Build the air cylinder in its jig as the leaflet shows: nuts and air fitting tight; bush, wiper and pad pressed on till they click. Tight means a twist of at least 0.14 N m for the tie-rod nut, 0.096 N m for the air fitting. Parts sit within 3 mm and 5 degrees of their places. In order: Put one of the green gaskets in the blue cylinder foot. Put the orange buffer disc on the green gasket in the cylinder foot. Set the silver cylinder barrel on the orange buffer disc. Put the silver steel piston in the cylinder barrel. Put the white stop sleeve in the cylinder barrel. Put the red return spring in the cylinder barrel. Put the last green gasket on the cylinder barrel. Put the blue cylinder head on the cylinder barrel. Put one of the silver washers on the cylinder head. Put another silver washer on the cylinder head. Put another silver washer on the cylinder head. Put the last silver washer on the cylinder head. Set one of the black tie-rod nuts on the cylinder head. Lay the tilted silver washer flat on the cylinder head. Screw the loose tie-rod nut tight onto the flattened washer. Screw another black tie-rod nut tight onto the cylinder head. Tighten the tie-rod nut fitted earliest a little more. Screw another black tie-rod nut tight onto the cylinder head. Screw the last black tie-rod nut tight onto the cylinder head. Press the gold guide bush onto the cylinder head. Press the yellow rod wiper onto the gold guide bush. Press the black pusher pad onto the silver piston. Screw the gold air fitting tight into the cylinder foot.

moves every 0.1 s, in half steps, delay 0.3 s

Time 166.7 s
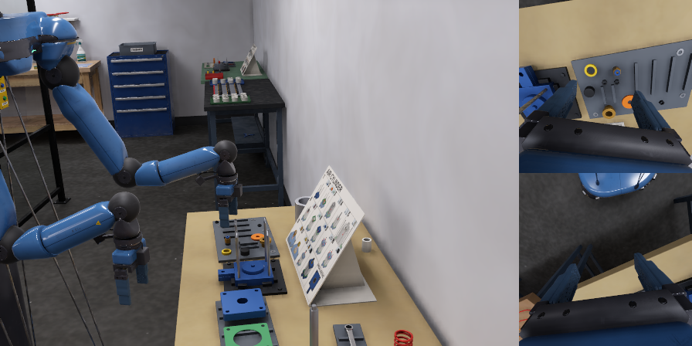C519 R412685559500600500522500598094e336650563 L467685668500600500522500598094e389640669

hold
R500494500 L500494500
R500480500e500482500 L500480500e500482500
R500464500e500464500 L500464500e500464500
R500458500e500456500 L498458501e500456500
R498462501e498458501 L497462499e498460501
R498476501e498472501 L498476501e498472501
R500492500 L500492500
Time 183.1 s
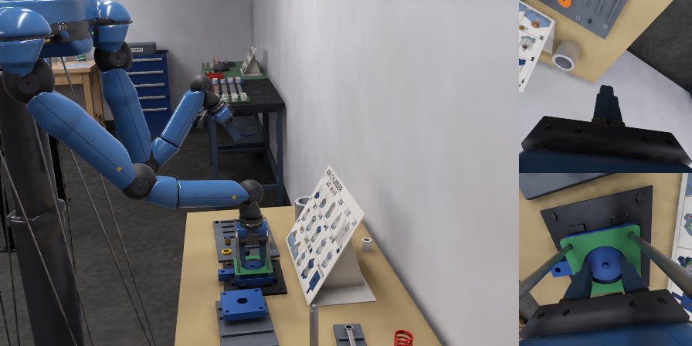C519 R486701619500600499600500508047e414622594 L474631726546586523454500589000e399640687

hold
hold
R500494500
R500472500
R500444500
R500418500
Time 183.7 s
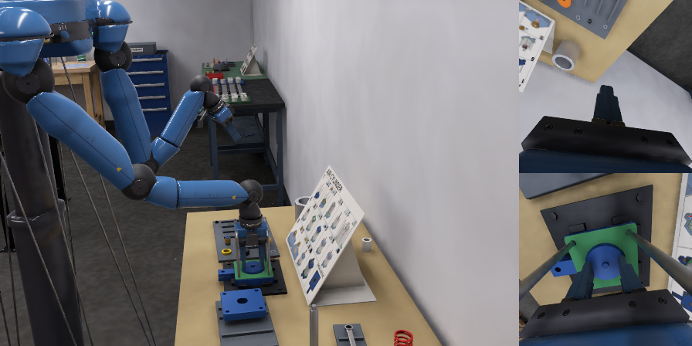C519 R486700619500600499600500508043e413622593 L474631726546586523454500589000e399640687

R498402501
R498396501
R500398500
R500412500
R500432500
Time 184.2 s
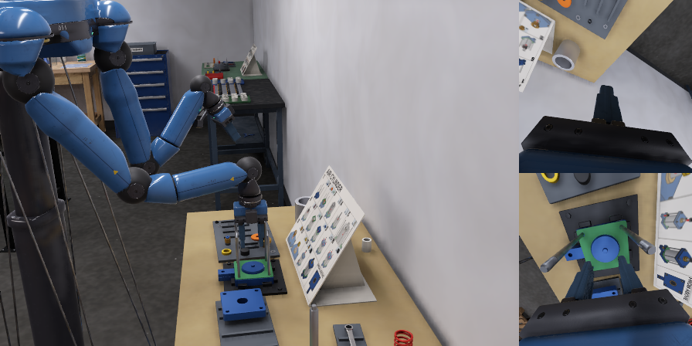C519 R486678619501600500600499508043e411624593 L474631726546586523454500589000e399640687

R500464500
R500488500
hold
hold
R490494478500498496500 L504514483502504503500
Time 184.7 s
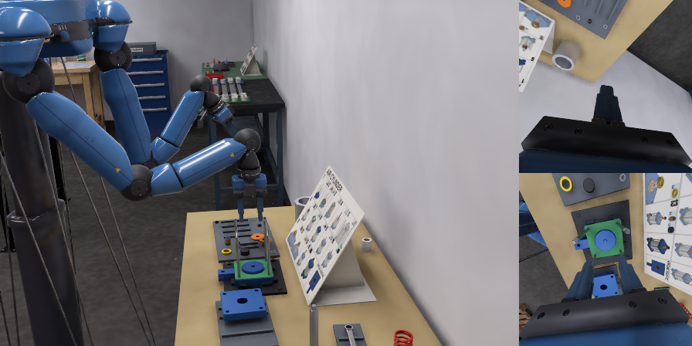C519 R486663619500600499600500508043e413623593 L474631726546586523454500589000e399640687

R478488455499496491500 L507530462503508508514
R465484432499494487500 L508544442506514513508
R456480414497492485500 L511554429509520518515
R452478407494490483500 L511562421508526523500
R453476406491490482500 L510564420506532524524
R453476406489490483500 L509564422507536526500
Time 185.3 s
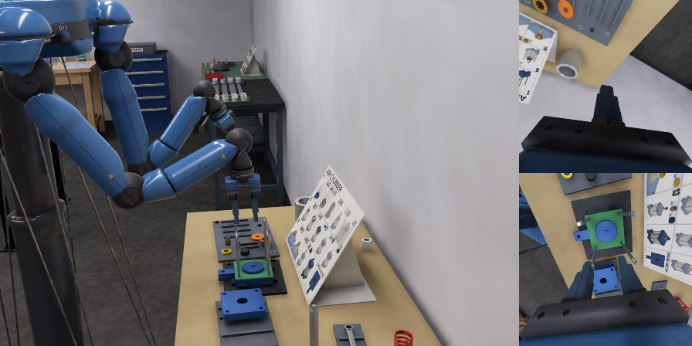C519 R481660608508600499599492511043e402630586 L476639717541588523462494592000e395640683

R453476406486488485500 L512566423507538529509
R453478406482486488500 L512564423505538530500
R452478405482488490500 L511564421502540529510
R451476403480488494500 L510562420500542529500
R450476401479488497500 L510562420500542529509
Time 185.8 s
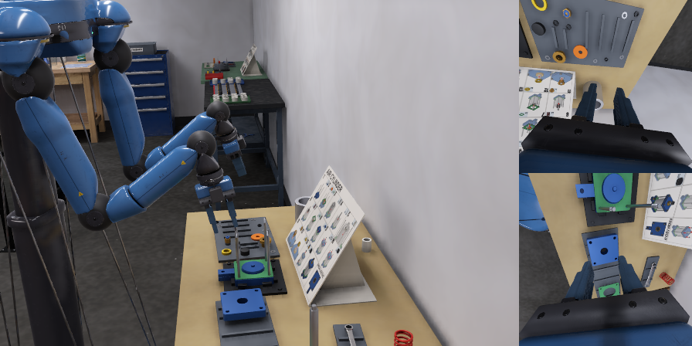C519 R469654585523597493595479522043e387637579 L479655697526594520492482598033e395640681

R450476401480488499500 L511562421497540528500
R450476404479488501500 L511564421496540527506
R450476404479488504500 L511562421495538525500
R450476404480488506500 L511560421494534523500
R449476402483488506500 L512560423493530519500
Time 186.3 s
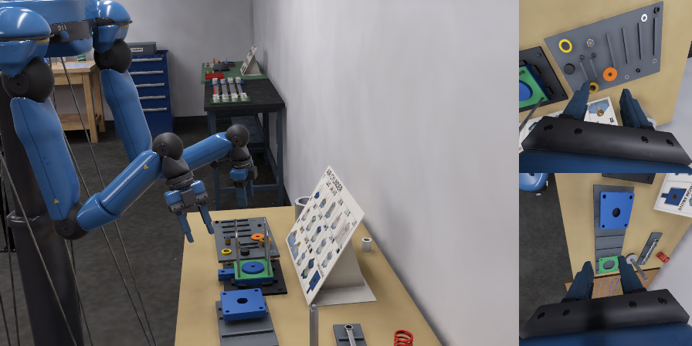C519 R454647556531593478590479538043e371640574 L482675673503599514539486591058e406639676

R449476402483490506500 L513556427493526514500
R448476405485490507500 L508544442495518510500
R448476405487490506500 L505530461497510507500
R450476404486490504500 L504514481497504502500
R451474406488492503500
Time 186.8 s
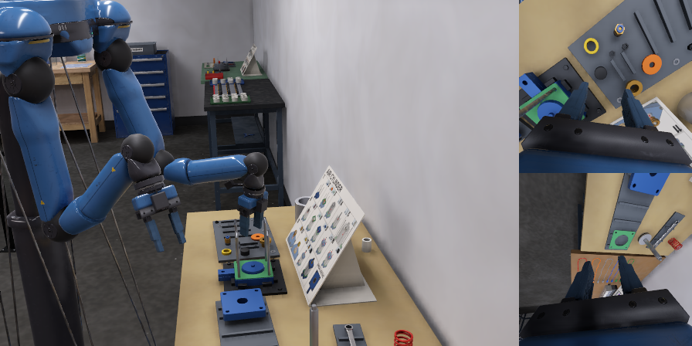C519 R442641532530590468586489550043e367641572 L485690654489599511564499577058e415635671

R450474408489492502500 L500498500
R452478412491494501500
R462482427494496502500 L500500500
R473488448496496500500
R487492473
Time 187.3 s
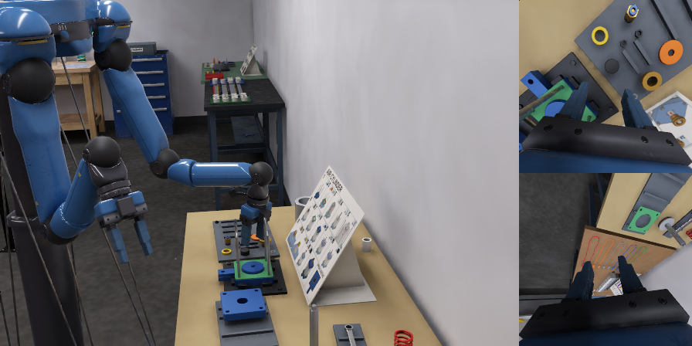C519 R426634504531587461581498559043e369640566 L486694648486599510568502574058e419634668

hold
hold
R500500500
hold
hold
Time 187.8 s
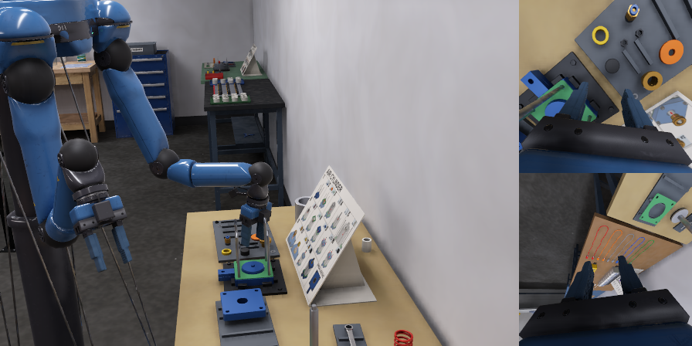C519 R422632495532586460579499561043e370640562 L486695648486599510567502574058e419634668

hold
L503500501
hold
hold
hold
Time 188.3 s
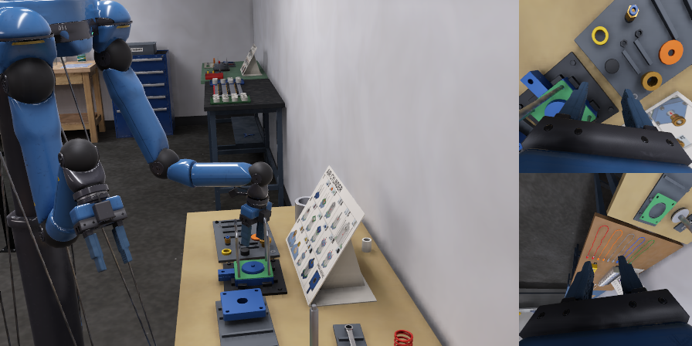C519 R422632495531586459579500561043e370640562 L486695648486599510567502574058e419634669

B500503500
B499512500
B497523501
B495534501
B493542501
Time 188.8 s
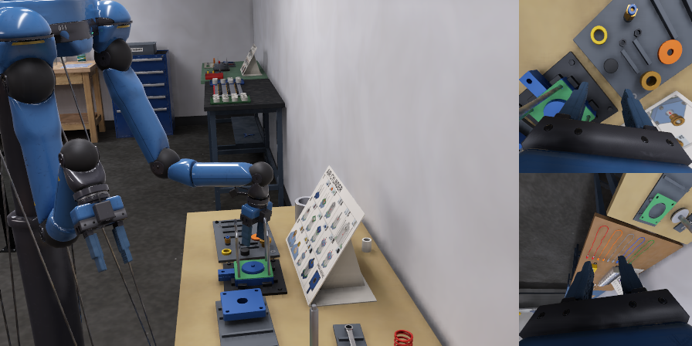C519 R422632495532586460579499561043e371640563 L486695649486599510567502574058e419634669

L499500510 B493547501
B493547502
B494543501
B494537501
B496527501
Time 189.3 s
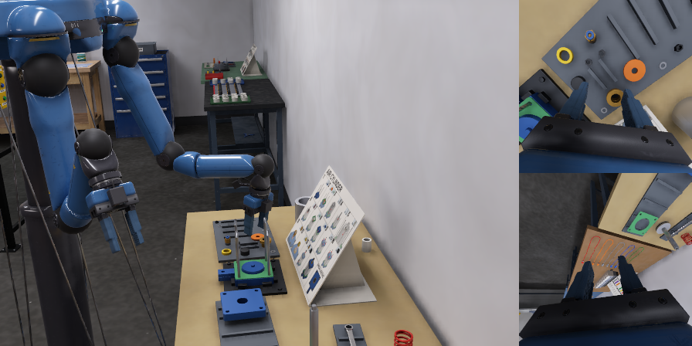C519 R424631521532586459579500561043e373640587 L488695675486599509567502574058e421634694

B498516501
hold
hold
hold
hold
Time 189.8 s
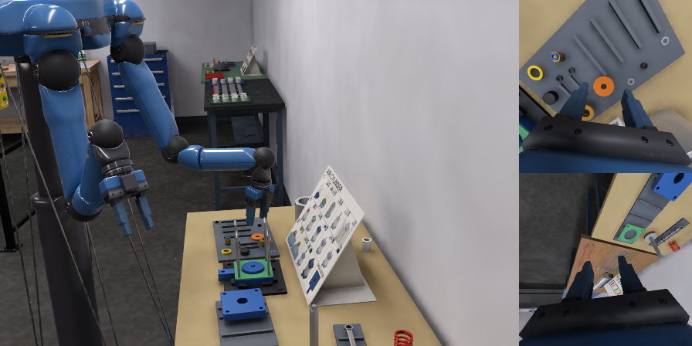C519 R426631534532586459579500561043e374640600 L489695688486599509567503574058e421634707

hold
hold
hold
hold
hold
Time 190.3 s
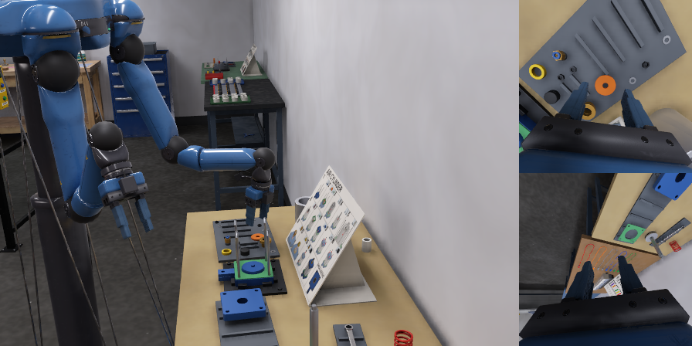C519 R426632533532586460579500561043e374640600 L489695687486599510567502574058e421634707

hold
L501518497496500493500
L503540498490500485500
L503554498486500483500
L503556498486502483500
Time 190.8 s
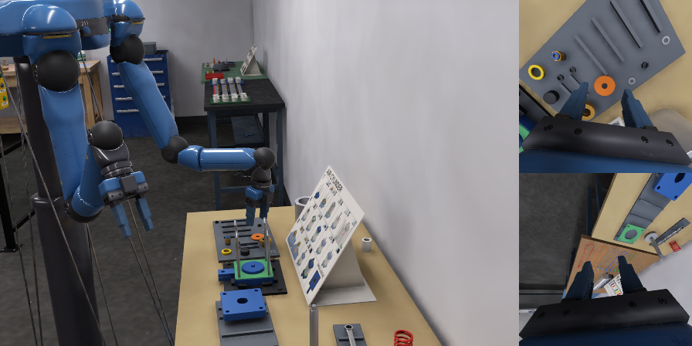C519 R426632533532586460579500561043e374640600 L489695687487599509567502574058e421634707

L502546499492502488500
L501528497
L499514498499500498500
hold
hold
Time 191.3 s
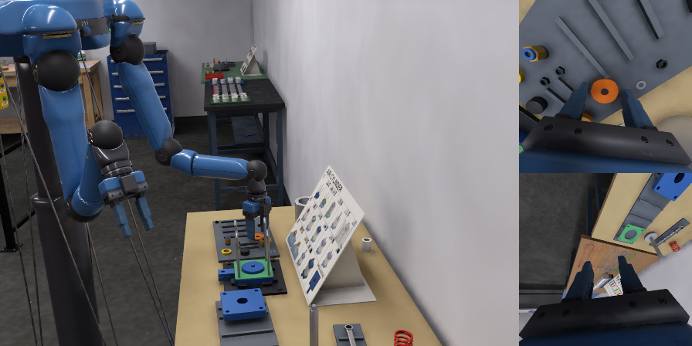C519 R426631533532586460579500561043e374640600 L490708687499600500568500574058e415636709

hold
L500500500500500500472
L500500500
hold
hold
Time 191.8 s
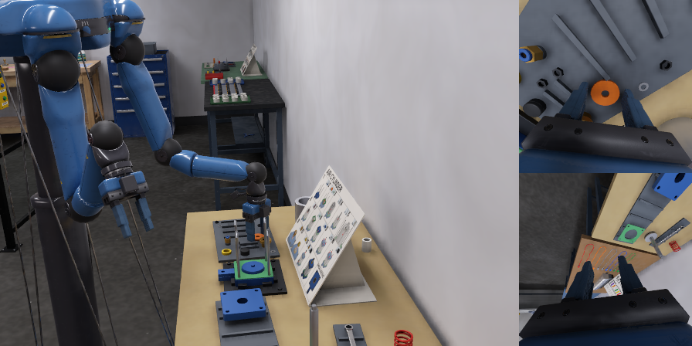C519 R426632533532586460579500561043e374640600 L490709686500600500568500574058e415636710

hold
hold
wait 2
L500476500
L499452498
L499436487500506500500
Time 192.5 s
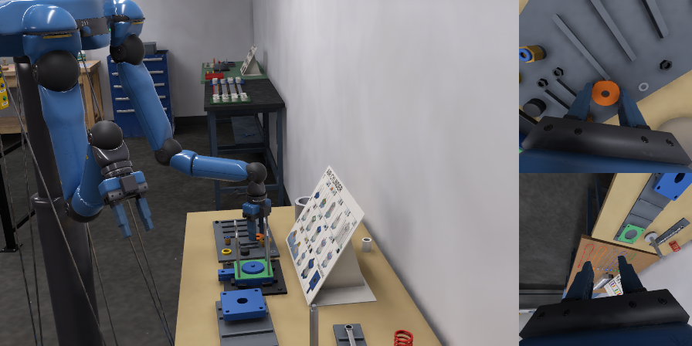C519 R426632533532586460579500561043e374640600 L490709686500600500568500574045e415636709

L499426472500512500500
L497422452500518500500
L495426434501524502500
L495432422501526502500
L497438418500526500500
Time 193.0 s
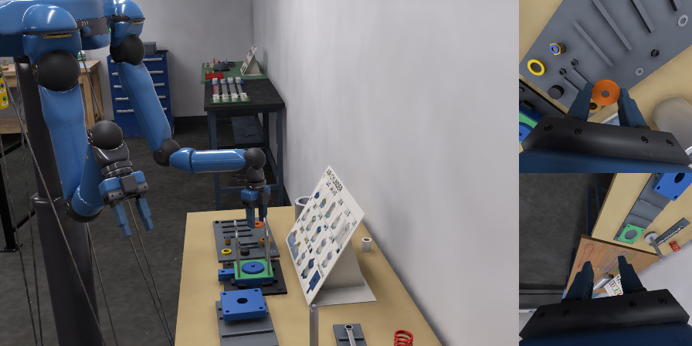C519 R426632533532586460579500561043e374640600 L490692680501600500574500568045e414636708

L496440417498526501500
L495442415498528501500
L494446413500528500500
L494450411500528500500
L495452408500528500500
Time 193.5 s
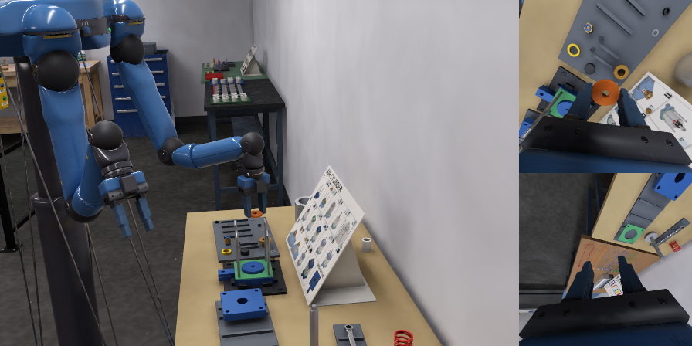C519 R426632533532586460579500561043e374640600 L488674658500600500588500547045e421632698

L494456406498528501500
L494464406498526501500
L495474408500526500500
L496494424500522500500
L497516447499516498500
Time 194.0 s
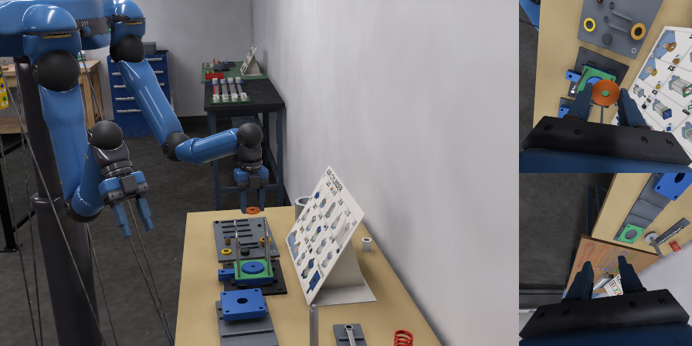C519 R426632533532586460579500561043e374640600 L487662632500600500598500522045e428623683

L499542472497510499500
L499560491
L499574503
L499582503
L500584500
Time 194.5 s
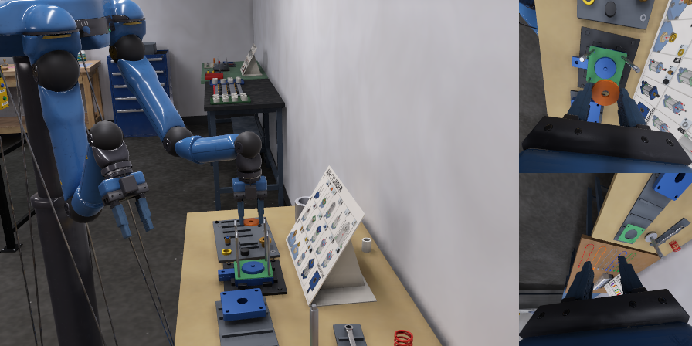C519 R426632533532586460579500561043e374640600 L486667619500600500600500508045e430618675

L500580500
L500566500
L500548500
L500524500
hold
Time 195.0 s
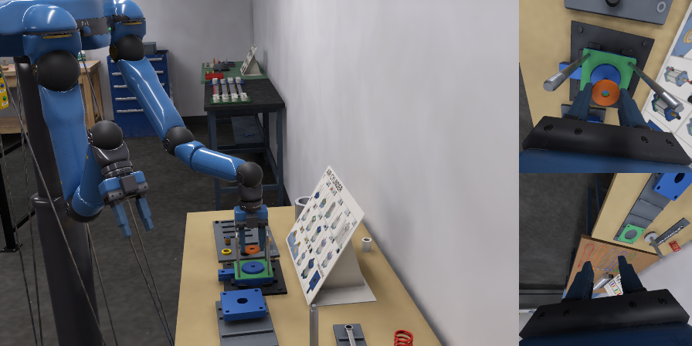C519 R426632533532586460579500561043e374640600 L486691620500600500600500509045e431618675

hold
L498500501
hold
hold
L500500500
hold
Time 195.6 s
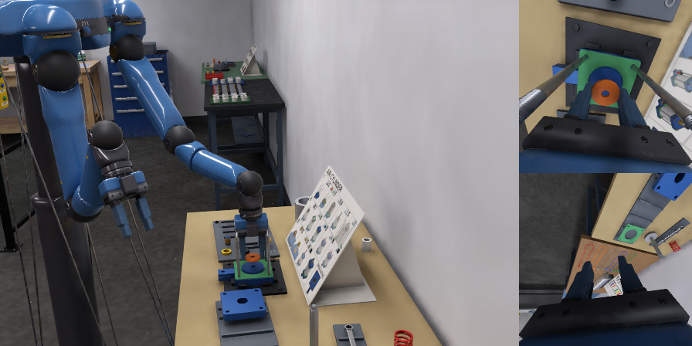C519 R426632533532586460579500561043e374640600 L486694620500600500600500509045e431617675

hold
L499516503
L499528503
L498520501
L500506500
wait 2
